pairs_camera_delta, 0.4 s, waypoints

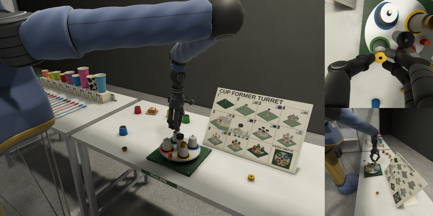R 76 89 1210, 1 92 40, -45 36 -82, 17, tips 0 -19 176, 15 21 178, -15 18 177. Base. Camera 710, -2 -91 -40

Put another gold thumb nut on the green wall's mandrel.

position x=+0 y=+9 z=+4 grip=-15 thumb thumb_x=+0 thumb_y=+9 thumb_z=-3 index index_x=+0 index_y=-10 index_z=-4 middle middle_x=+0 middle_y=-5 middle_z=-2 | base forward=+0 left=+0 turn_left=+0.0
